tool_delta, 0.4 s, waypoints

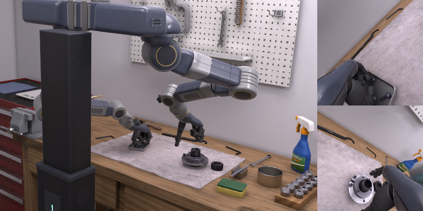R 146 566 1580, 0 100 0, 80 0 60, 96, tips 15 -12 123, 23 104 125, 6 106 125, -10 40 66, -22 39 60. L -44 674 1786, 9 99 8, -75 12 -65, 5, tips 17 -33 106, 18 -62 108, 6 -43 74, -10 -40 66, -21 -39 59. Base. Camera 677, 1 26 97, 100 -4 0

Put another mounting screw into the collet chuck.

R500500500t500499501i500502499m500500500r500500500l499500501 L500500501500500500495t500496501i500505500m500500499r500500500l501500499 B500500500
